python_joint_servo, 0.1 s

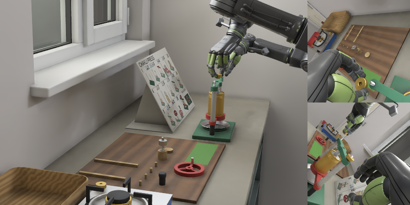R joints 53 31 -32 64 116 -84 -85, 553 -134 207, 11 59 -80, -15 80 58, 30, tips 15 25 124, 21 69 125, 4 70 125, -12 70 122, -28 72 109. L joints 112 19 -109 104 92 -109 154, 445 130 249, 1 1 -100, -24 -97 -1, 19, tips 15 -29 124, 24 -62 125, 6 -64 125, -10 -42 56, -22 -42 51. Torso joints 407. Base. Camera -394 1657 588, 57 -78 -25, -80 -60 2
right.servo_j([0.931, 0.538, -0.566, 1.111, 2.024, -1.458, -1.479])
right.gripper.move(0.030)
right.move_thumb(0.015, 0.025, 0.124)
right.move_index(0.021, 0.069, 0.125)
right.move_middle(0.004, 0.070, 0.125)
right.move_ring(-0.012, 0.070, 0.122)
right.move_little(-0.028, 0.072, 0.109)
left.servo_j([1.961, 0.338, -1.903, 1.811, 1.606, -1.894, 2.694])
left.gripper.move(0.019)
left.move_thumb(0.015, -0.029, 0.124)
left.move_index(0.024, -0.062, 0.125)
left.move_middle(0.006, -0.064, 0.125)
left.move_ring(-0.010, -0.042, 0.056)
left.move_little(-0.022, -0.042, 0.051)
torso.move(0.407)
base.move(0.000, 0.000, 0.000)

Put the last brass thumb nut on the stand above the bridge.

right.move_index(0.021, 0.070, 0.125)
left.servo_j([1.968, 0.332, -1.918, 1.803, 1.610, -1.880, 2.689])
left.gripper.move(0.004)
left.move_thumb(0.016, -0.039, 0.122)
left.move_index(0.023, -0.055, 0.123)
left.move_middle(0.006, -0.060, 0.123)
